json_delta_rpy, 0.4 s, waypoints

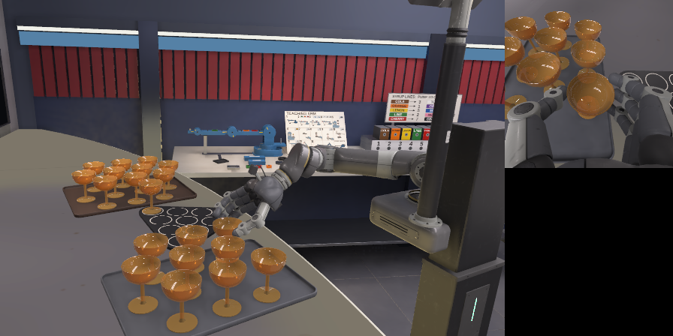R 150 676 106, -1 82 -57, 100 2 0, 77, tips 0 -48 176, 30 42 177, 0 52 178, -30 42 177. Base. Camera -777 1115 575, 84 -45 -29, -46 -88 3

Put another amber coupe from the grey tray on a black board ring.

{"arm": {"position": {"x": 0.1, "y": 0.2, "z": 4.7}, "rotation": {"roll": -0.2, "pitch": 0.4, "yaw": 0.0}, "grip": 0.41, "thumb": {"thumb_x": 0.0, "thumb_y": 1.1, "thumb_z": 0.2}, "index": {"index_x": 0.0, "index_y": 2.8, "index_z": 0.4}, "middle": {"middle_x": 0.0, "middle_y": -8.0, "middle_z": 0.0}, "ring": {"ring_x": 0.0, "ring_y": 2.0, "ring_z": 1.0}}, "base": {"forward": 0.1, "left": 0.0, "turn_left": 0.0}}
